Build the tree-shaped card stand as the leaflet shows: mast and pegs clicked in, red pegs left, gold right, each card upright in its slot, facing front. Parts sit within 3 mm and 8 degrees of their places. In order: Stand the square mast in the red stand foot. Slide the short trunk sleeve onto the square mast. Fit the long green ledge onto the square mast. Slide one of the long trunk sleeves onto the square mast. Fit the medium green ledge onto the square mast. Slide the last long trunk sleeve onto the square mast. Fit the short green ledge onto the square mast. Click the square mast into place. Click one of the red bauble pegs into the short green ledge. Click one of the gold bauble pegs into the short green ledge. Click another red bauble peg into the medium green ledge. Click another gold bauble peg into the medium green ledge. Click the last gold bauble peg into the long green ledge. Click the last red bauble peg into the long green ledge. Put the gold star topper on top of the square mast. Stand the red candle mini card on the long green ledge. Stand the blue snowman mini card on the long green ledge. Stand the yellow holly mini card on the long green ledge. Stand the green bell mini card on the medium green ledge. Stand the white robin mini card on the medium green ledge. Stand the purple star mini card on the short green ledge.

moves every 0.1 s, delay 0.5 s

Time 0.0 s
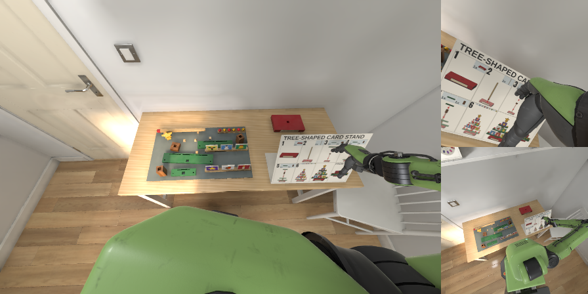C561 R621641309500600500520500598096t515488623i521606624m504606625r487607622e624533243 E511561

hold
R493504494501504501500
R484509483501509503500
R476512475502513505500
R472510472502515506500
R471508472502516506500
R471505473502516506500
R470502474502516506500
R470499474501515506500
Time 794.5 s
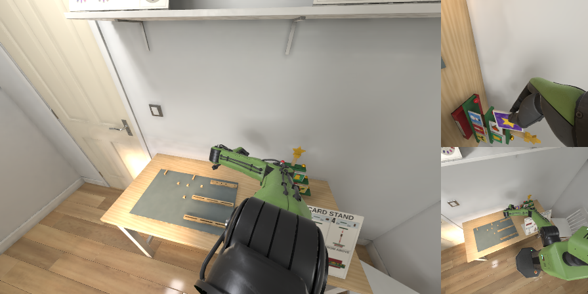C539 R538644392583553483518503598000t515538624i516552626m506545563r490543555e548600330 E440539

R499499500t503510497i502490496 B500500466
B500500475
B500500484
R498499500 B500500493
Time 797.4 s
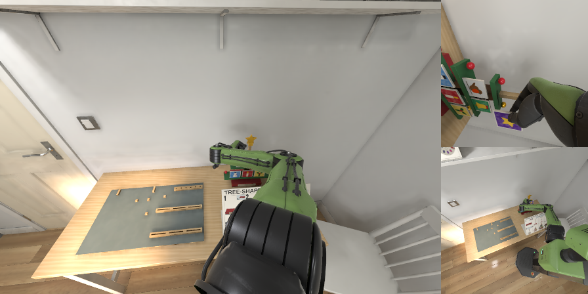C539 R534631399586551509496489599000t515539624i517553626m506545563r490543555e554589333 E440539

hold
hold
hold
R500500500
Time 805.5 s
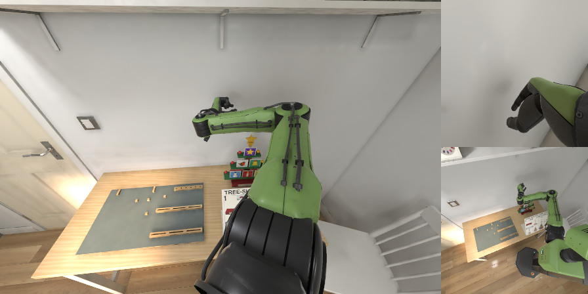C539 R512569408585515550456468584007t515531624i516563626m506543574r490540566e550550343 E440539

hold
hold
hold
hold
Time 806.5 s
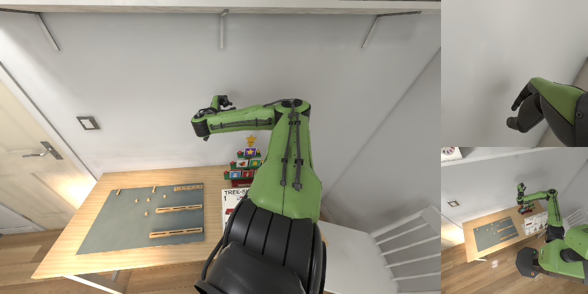C539 R512569408585515550456468584007t515531624i516563626m506543574r490540566e550550343 E440539

done
